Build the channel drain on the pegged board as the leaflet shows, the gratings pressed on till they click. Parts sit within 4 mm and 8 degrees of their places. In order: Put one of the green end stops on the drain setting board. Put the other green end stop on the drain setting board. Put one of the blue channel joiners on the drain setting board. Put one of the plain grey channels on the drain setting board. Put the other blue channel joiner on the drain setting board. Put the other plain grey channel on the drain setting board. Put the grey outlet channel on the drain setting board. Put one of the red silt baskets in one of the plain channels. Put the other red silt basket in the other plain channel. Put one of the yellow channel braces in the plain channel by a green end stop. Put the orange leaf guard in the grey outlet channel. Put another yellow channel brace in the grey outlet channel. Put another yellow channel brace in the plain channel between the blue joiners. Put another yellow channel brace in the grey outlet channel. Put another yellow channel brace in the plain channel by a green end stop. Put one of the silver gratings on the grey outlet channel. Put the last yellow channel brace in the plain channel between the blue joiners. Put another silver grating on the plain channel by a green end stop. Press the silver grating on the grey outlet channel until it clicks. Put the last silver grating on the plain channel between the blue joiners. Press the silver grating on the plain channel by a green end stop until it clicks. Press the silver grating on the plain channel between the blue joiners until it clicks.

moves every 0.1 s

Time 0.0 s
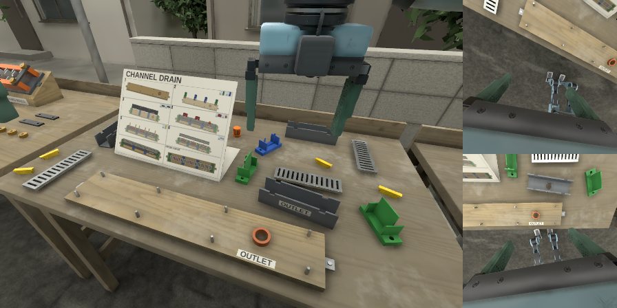C535 R518538315499600501599501487110e578502269 L411531310500600500599500487110e372494245 E507536

hold
hold
L499502500500499499500
L498505500500497498500
L497509501500494497500
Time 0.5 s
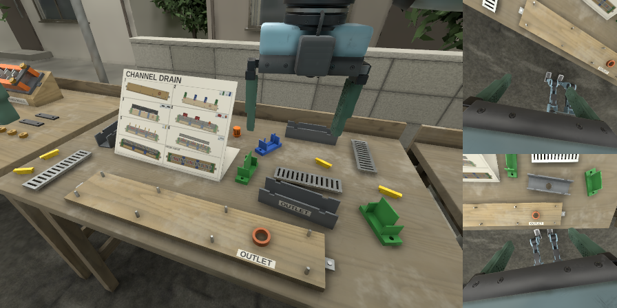C535 R518538315499600501599501487110e577502269 L410532310502600500599498490110e371495245 E507536

L496512501500492496500
L496515501500491494500
L495518500500489493500e488511493
L496522500499486491500e487513492
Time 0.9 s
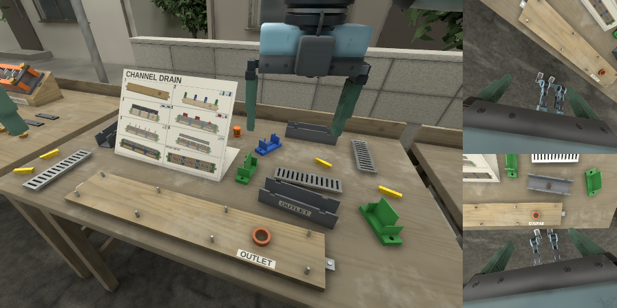C535 R518539315499600501599501487110e578502269 L408539310512599501599488506110e367499243 E507536

L497525500499484490500e486517493
L499529500498483489500e484522493
L501531499497482487500e483525493
L505534498495481485500e483527494
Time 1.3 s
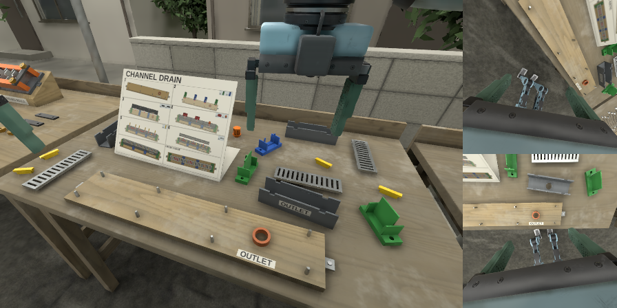C535 R518538315499600501599501487110e578502269 L408552310530596502590471533110e360508240 E507536

L510535498494480484500e484529494
L515537497492479483500
L519537495490478482500
L522535494488478481500
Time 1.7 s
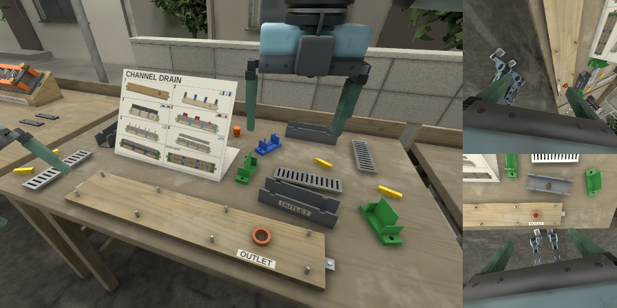C535 R518539315499600501599501487110e578502269 L415569308553585503564458564110e353524238 E507536

L523530494487480483500
L520525495487483486500
L513519497489487489500e496532500
L507514499491491493500e497531501
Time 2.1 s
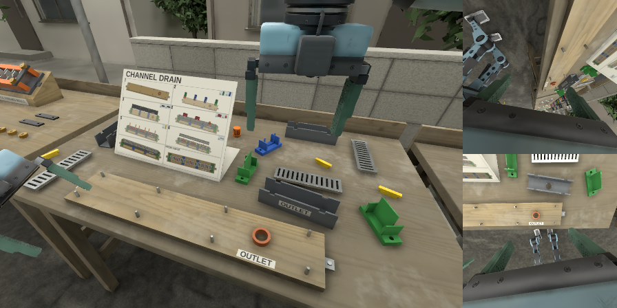C535 R518538315499600501599501487110e577502269 L423579306568573503538461584110e349540237 E507536

L505512501492493496500e499526505
Re500500500 L506511501491495497500e501525507
L509511502492496498500e503524512
L513510503492497499500e504522514
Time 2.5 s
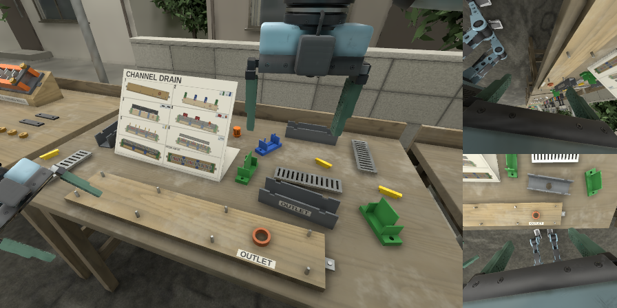C535 R518538315499600501599501487110e577502269 L426584307571571499530471591110e349551240 E507536

L515510502492498500500e506520517
L516508503493499501500e507518518
L518508504493500502500e509517521
L519507504493500503500e510512523
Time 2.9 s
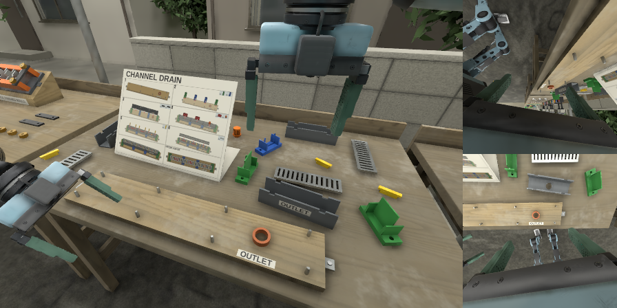C535 R518538315499600501599501487110e578502269 L434588309570571491530483594110e353559248 E507536

L520506504494501504500e511508524
L521504503495501506500e512505525
L521503503496501507500e513503525
L520503504496501508500e514499526
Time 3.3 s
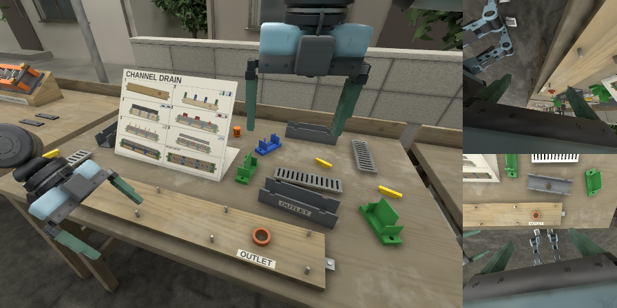C535 R518538315499600501599501487110e577502269 L443589310562577485532493594110e358562260 E507536

L518502504497502509500e515494527
L517500504498501510500e515492525
L516499504499501510500e516490524
L514499505500500511500e516486523
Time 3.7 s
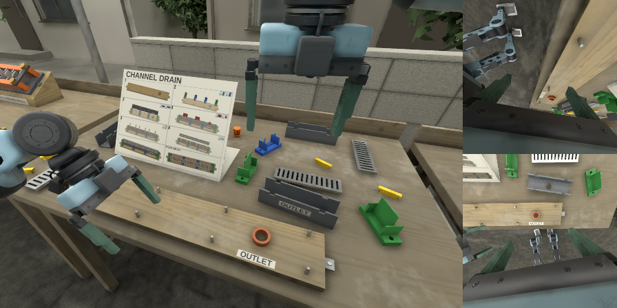C535 R518539315499600501599501487110e577502269 L450590312550585481534501594110e365559271 E507536

L511499505500500512500e515484521
L509498505501499512500e515483519
L508497506502499512500e516482518
L506496506503499512500e514481515
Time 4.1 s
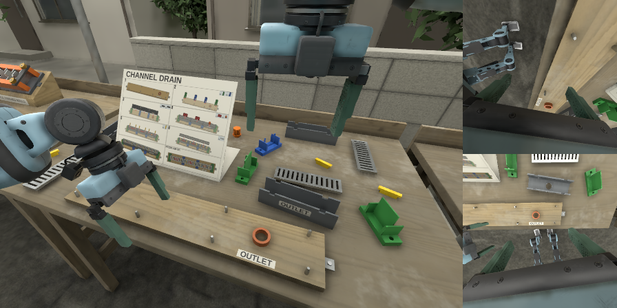C535 R518539315499600501599501487110e577502269 L454589314533593483533505594110e372551280 E507536

L503495507504498512500e512480512
L502495507504498511500e513479511
L501495507504498510500e512480509
L500495506504497510500e510482507
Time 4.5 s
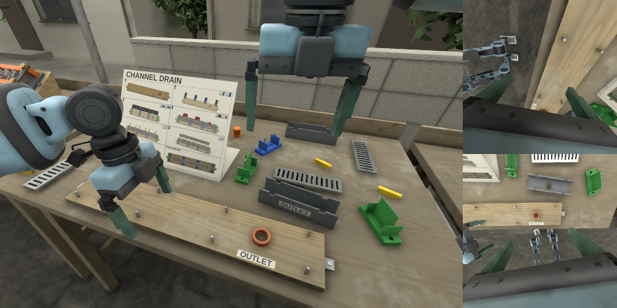C535 R518539315499600501599501487110e578502269 L455587317518598490529504596110e378543284 E507536

L499495506504497509500e510485507
L498494506504497508500e510485505
L498494506504497507500e509485504
L498495505503498506500e508486503
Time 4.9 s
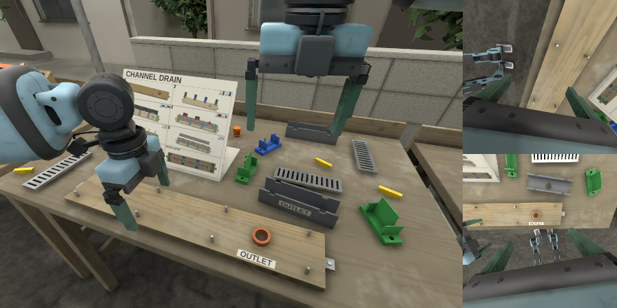C535 R518538315499600501599501487110e577502269 L454584320506600497524502597110e382535287 E507536

L498496504503498505500
L498496503503499504500
L499497502502499503500
L499498502501499502500
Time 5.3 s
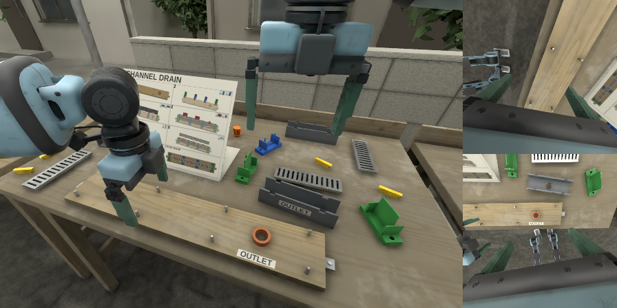C535 R518538315499600501599501487110e577502269 L453582321501600500522500598110e384532287 E507536

hold
hold
hold
E490503
E465512
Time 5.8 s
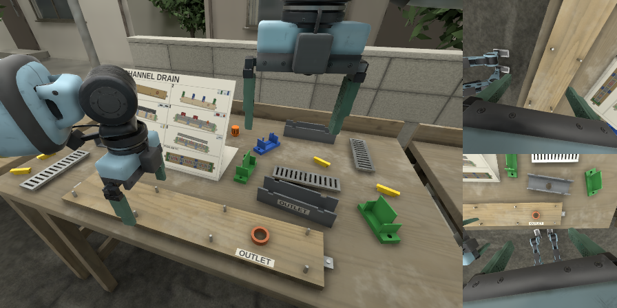C536 R516538315499600501599501489110e576501271 L451582320500600500519500598110e383532285 E506536

E431523
E402532
E388537
E394535
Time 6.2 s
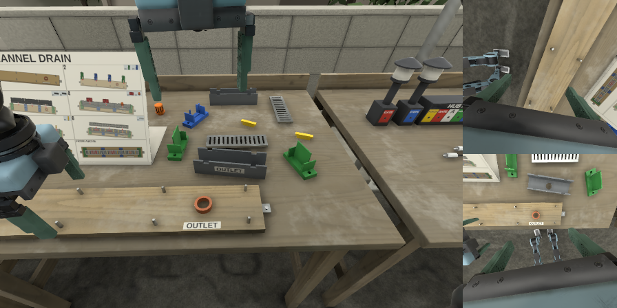C544 R479535318499600500596501529110e552498301 L418579296500600500479500598110e369529237 E483544

E419527
hold
hold
hold
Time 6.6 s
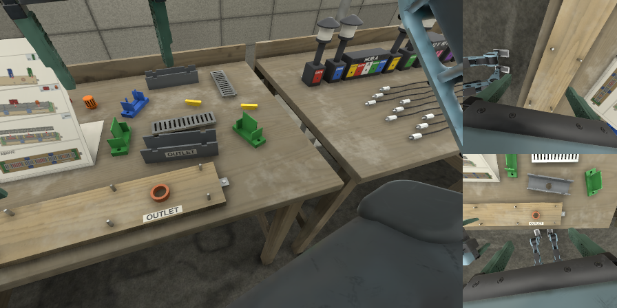C548 R460533313499600500587501549110e535497312 L404577279500600500458500591110e370527210 E470548

hold
hold
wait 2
R509502501500505500500 L499500512499500500492
R518505503500511500497 L498500524499501500485e508496520
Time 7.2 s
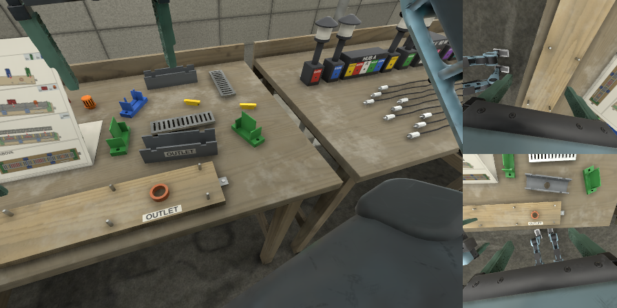C548 R461534313499600500588501547110e536497313 L404577281500600500458500591106e370527212 E470548

R521513505500516500500 L499500528
R520523504500518500496 L499499525
R518529503500519500500 L499500515
R516530503500519500500 L499500506
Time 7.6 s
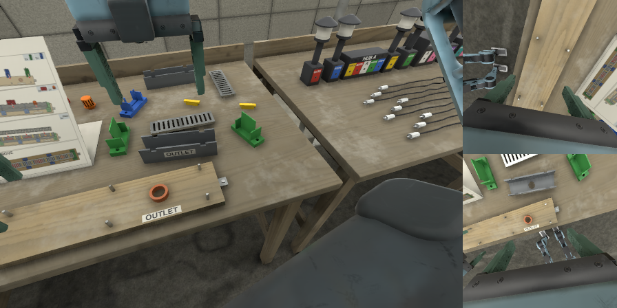C548 R471544315499600501598501519105e546499316 L404577291500600499459501591095e374526220 E470548

R514531502500519500500e516506506 L499500502
R513531502499519500496e513510507 L500500501
R512531502499519500500
R512533503500519500500
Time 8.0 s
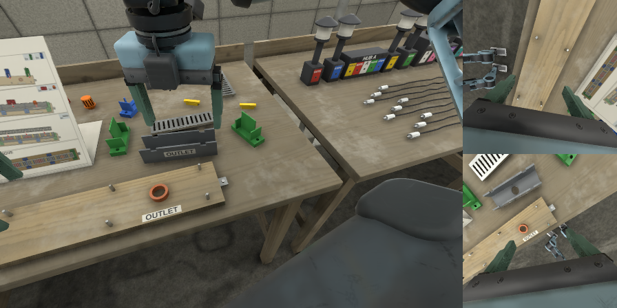C548 R476558315499600500599501490101e553503319 L403577291500600499459501591095e374526220 E470548

R512531502500519500500
R512531502500519499496
R513531503500519500500
R515531502500519500500
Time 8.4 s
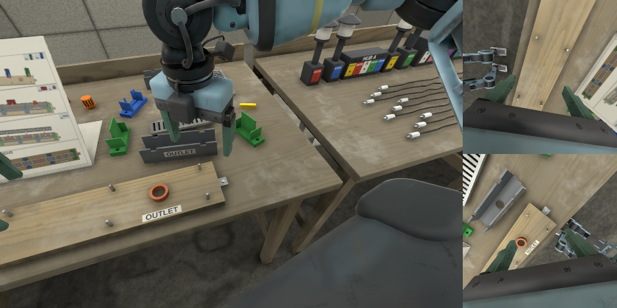C548 R482572317499600500592501461097e558508322 L403577291500600500459501591095e374526220 E470548

R517529503500519500500e514507503
R517527503500518500497e515505502
R517522503500516500500
R516516503500512500500
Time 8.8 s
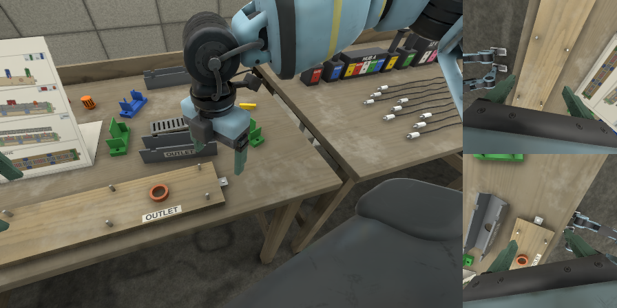C548 R490583318499600500579500439094e564511323 L403577291500600500459501591095e374526220 E470548

R510508501500507500500
R503502500
hold
hold
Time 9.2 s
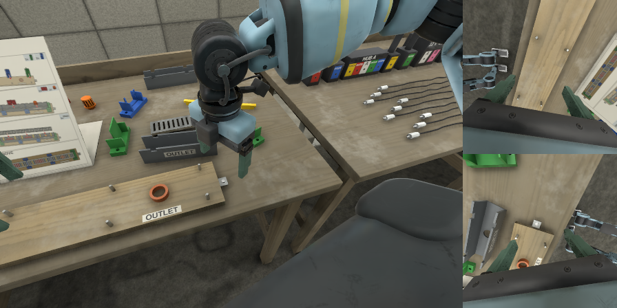C548 R491585318499600500577500436094e566512323 L403577291500600500459501591095e374526220 E470548

B501500499
B508498495
B521495486
B535492476
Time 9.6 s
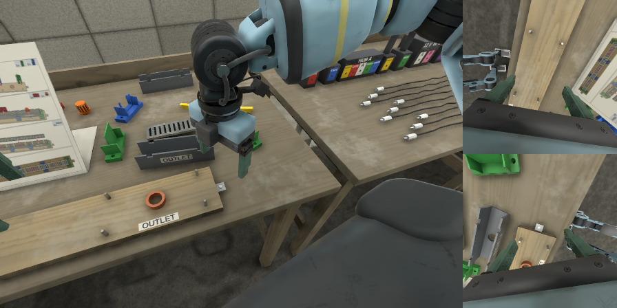C547 R491584318499600500577501436094e565513323 L403577291500600500459500591095e374527218 E470548

B546490469
B554488464
B556487462
B554487463
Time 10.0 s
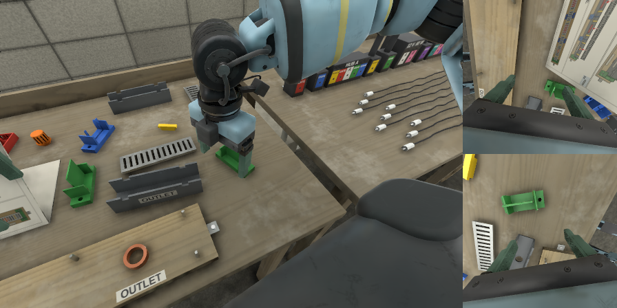C548 R491585318499600500577500436094e566512323 L404578291500600499459501591095e374526220 E470548

B549488467
B538491474
B526494482
B512497491
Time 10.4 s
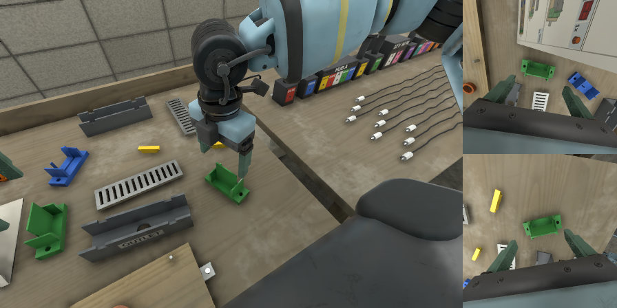C548 R491585318499600499577500436094e566512322 L404578291500600499459501591095e374526219 E470548

hold
hold
hold
hold
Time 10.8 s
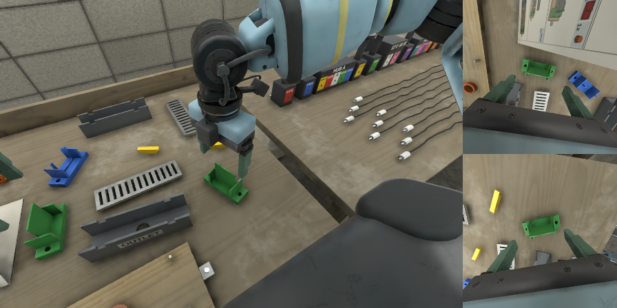C548 R491585318499600500577500436094e566512324 L403577291500600500459500591095e374526220 E470548

hold
hold
hold
R502510498 L500511498
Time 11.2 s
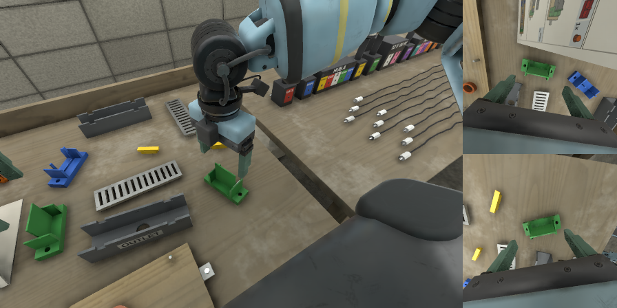C548 R491585318499600500577501436094e566512324 L403578291500600500459500591095e374526220 E470548

R503521498500499500500 L500523498
R502527499 L500530497500499499500
R501527500 L501530498
R500525499 L500530498
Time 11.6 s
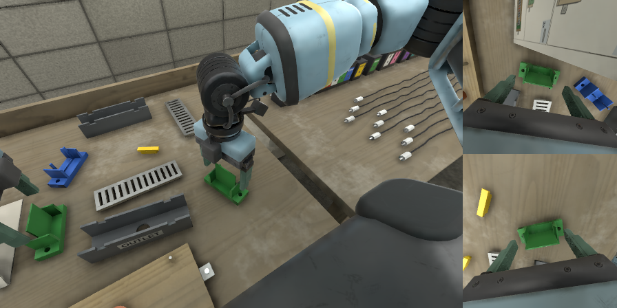C548 R492596317499600500577500436094e565517325 L404591290501600500458501591095e373532220 E470548

R500522499500500500470e495508503 L500528499
R500514500e496502501 L500524500
R500505500e498500500 L501520500500500500469
R500501500e500500500 L500513500
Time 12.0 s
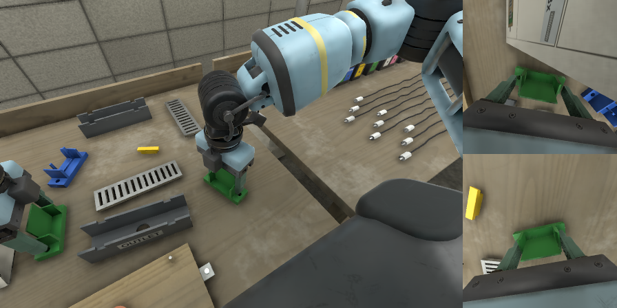C548 R492601317500600500577500437070e564519326 L404601290501600499458501591084e372537220 E470548

Re500500500 L500506500
hold
R500500500500500500492
hold
L500501500500500500492
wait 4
R499488497500502500500 L500492500
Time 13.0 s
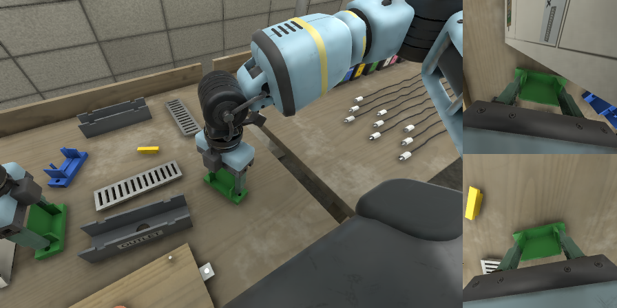C548 R492601317500600500577500437069e563519326 L404601290501600500458501591069e372538220 E470548

R498474492500504500500 L500483500e500489498
R495466481501506500500 L500476500e501485499
R493464470501508500500 L500476499
R491470462500509500500 L500485500
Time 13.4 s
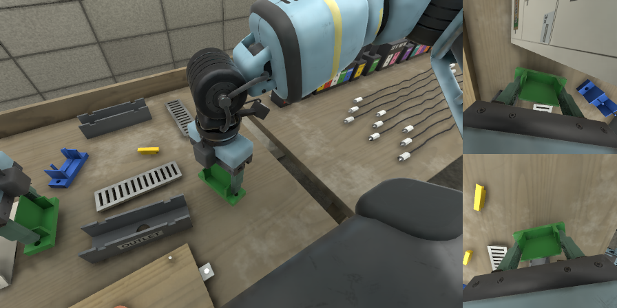C548 R490589309499600501571501430069e562512324 L403593290501600500458501591069e372534220 E470548

R490479457499509500500 L500494500
R489489454500509500500
R488496451500510500500e468495495
R488502451499510500500e465499495
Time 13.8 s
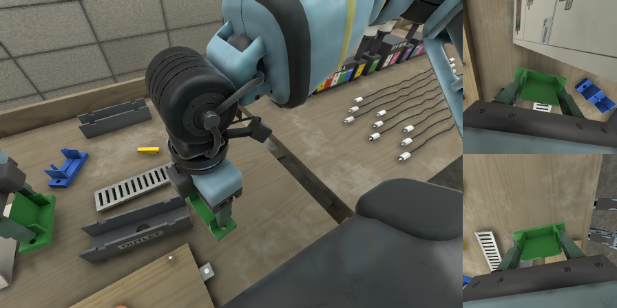C548 R485583289499600501560501420069e551506321 L404591290501600499458501591069e373533220 E470548

R489506453499509500500
R491507462500507500500
R494507471500506500500
R496505483
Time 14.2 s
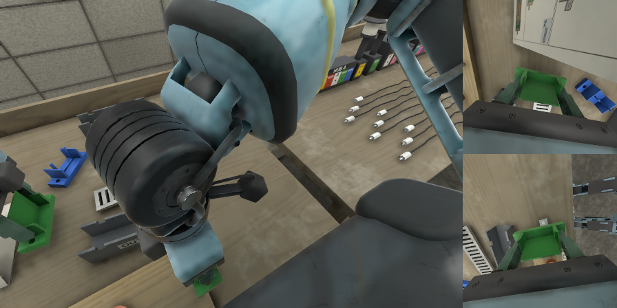C548 R481585272500600500551500414069e537503317 L404591290501600500458501591069e373533220 E470548

R498502493
R499501498500501500500
R500500500
hold
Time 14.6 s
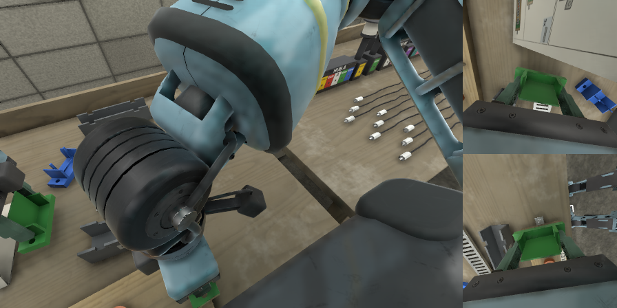C548 R480586270500600500549500413069e535503316 L404591290501600500458501591069e373533220 E470548

hold
hold
E508502
E532508
E564517
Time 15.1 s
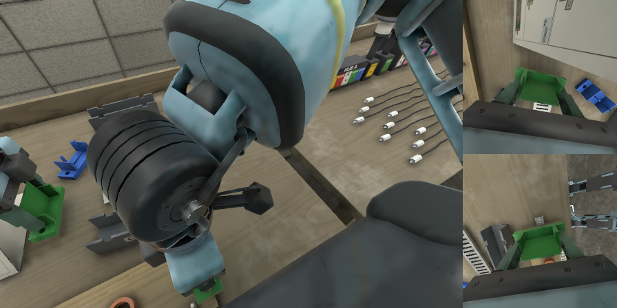C549 R483585271500600500543500410069e541503313 L408591296501600499465501594069e372532228 E474549

E590524
E598526
E585523
E555515
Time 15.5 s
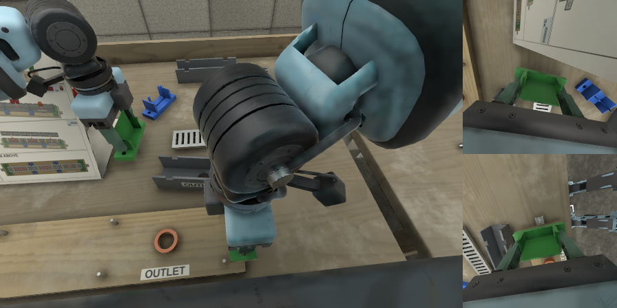C555 R501583274500600500506500400069e570501291 L441588326501600499503501600069e382530277 E497555

hold
hold
hold
hold
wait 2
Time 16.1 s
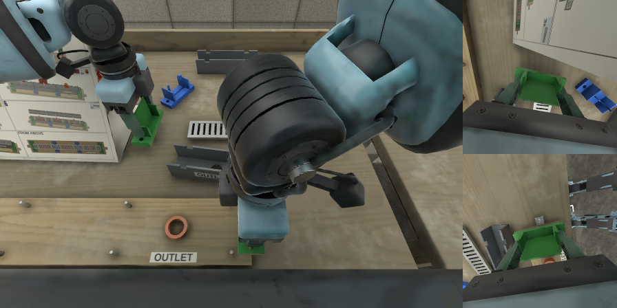C556 R503583273500600500500500400069e573500286 L447588329501600499509501600069e385530283 E500556

R488504499500500501500
R478508498
R481511498
R490512499500499501500
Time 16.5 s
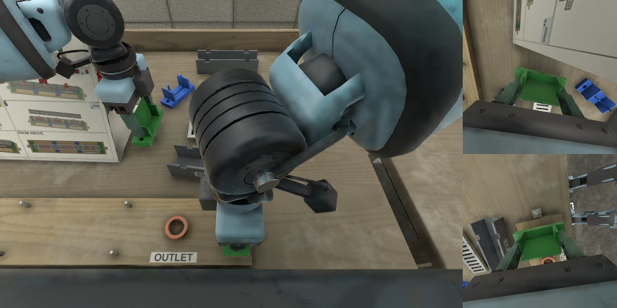C556 R497586273500600500500500400069e566502289 L447588329501600499509501600069e385530283 E500556

R497513499
R500514500e495506503
R500515500e494504502
R500514500
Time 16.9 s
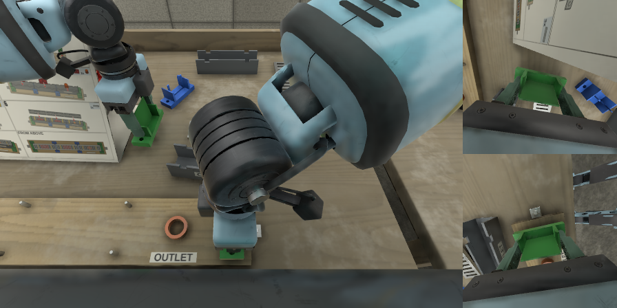C556 R496592273498600500500500400069e564505290 L447588329501600499509501600069e385530283 E500556

R500508500
hold
hold
R500501500500500500513
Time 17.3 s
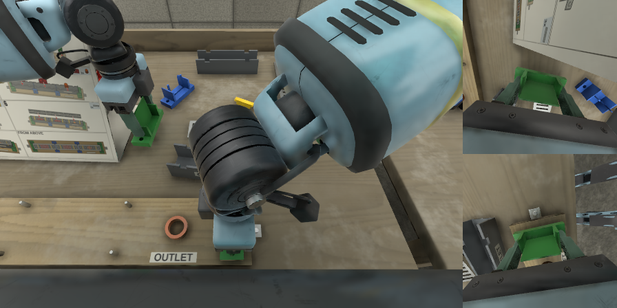C556 R496594273499600500500500400069e563506291 L447588329501600499509501600069e385530283 E500556

hold
hold
R501500500
L500499498
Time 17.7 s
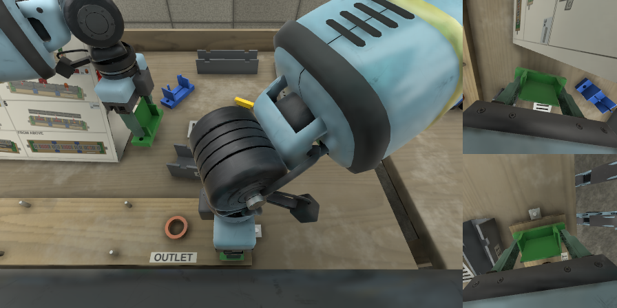C556 R496594273499600500501500400082e563506291 L447588329501600499509501600069e385530283 E500556

R500500500 L498494486500501499500
L496488472499502498500
L492484461498503498500e477492480
R500497500 L488482455498503498500e475491476
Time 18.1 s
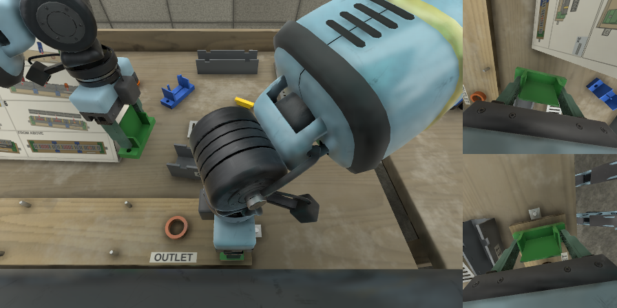C556 R496594273499600500500500400082e563506291 L444583316503600498512502599069e378528278 E500556

R500486500 L480482454498502498500e470494469
R500474501500501500500 L472484457
R497468505500501501500 L463488464498500500500
R494468512500502502500 L456492471498499501500
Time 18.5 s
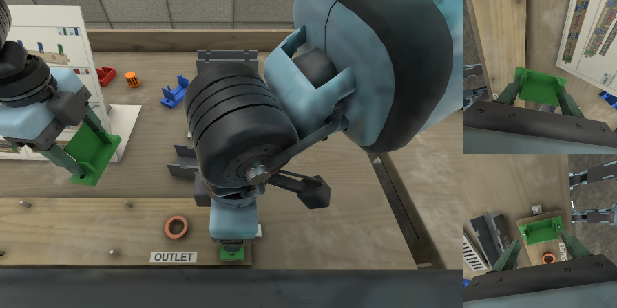C556 R495583275497600500499500400082e566502289 L430577298504600496513503599069e364527263 E500556

R488478527500505506500 L450496478499498501500
R481490541500507509503e509508503 L447500483500497501500
R478498548500508510500e505513506 L447502487500497502500
R478500550501508511500e502516507 L446503488500497502500
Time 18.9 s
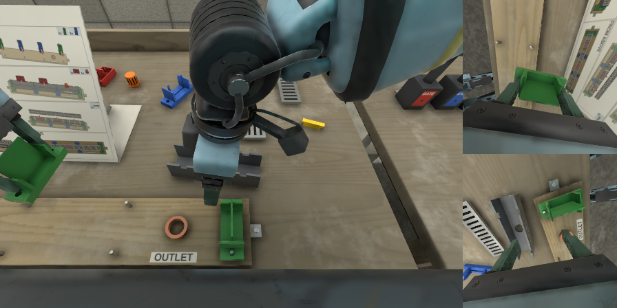C556 R488578290486599501490499401085e570504289 L410576292503600496510503599069e353533242 E500556

R478501549502508511500e500516507 L447504488501497502500
R478502549502508511503e497518508 L447505488501497502500
R478503549503508511500e494518508 L447504488501498501500
R478503550503509511500e493517507 L447504487501498501500
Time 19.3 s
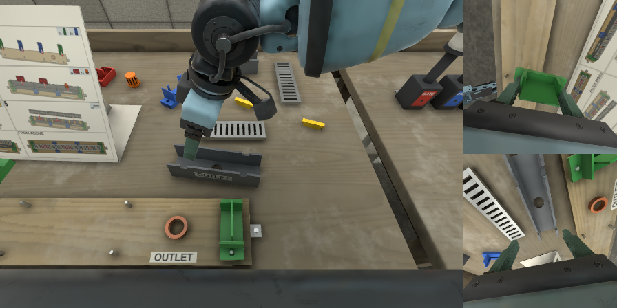C556 R479579311471595506478499402088e569512293 L387578286502600498506502600069e349538222 E500556

R478502550503509511500e489517507 L447504486501497501500
R478502549503508510500 L449504485
R478502549504508510500 L448504485500498501500e503511472
R478502550505508511504 L448505486
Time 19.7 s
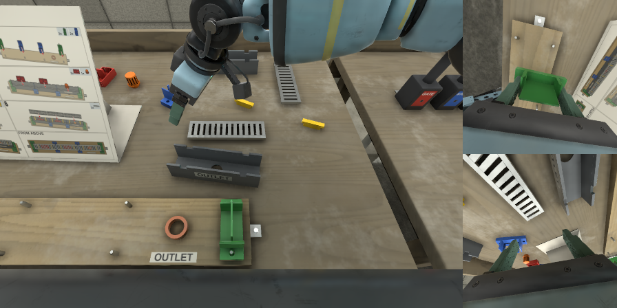C556 R469580336456589516464499407091e563520296 L361581279501600499502501600069e349543207 E500556

R478501550505508511500 L448505486500499501500
R478502550505508510500 L450505487500499501500
R478504550505509510500 L457504489
R478505548505508510500 L468503492500499500500e501503496
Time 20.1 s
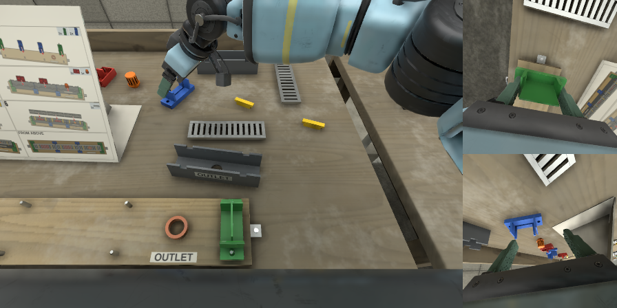C556 R460581359447580528453499412092e552530297 L341583274501600499501501600069e350545200 E500556

R482506540505507509500 L482502496e501504498
R486506531504506507503 L492500499
R492503517
R496503505501501501500
